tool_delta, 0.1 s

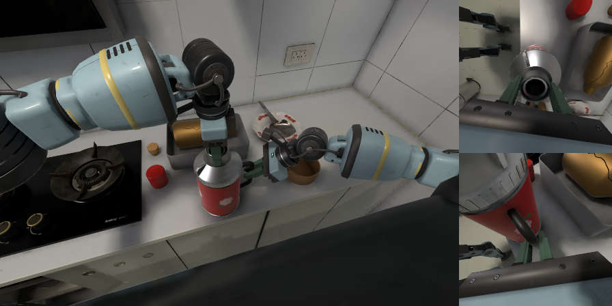R 59 508 359, -71 70 7, 10 0 100, 14. L -33 363 319, 1 100 0, -12 0 99, 54. Base. Head -16 49. Camera 609, 0 76 65, 100 0 0

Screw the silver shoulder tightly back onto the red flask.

R500500500499500499487 L501500503500501500490 B500500500
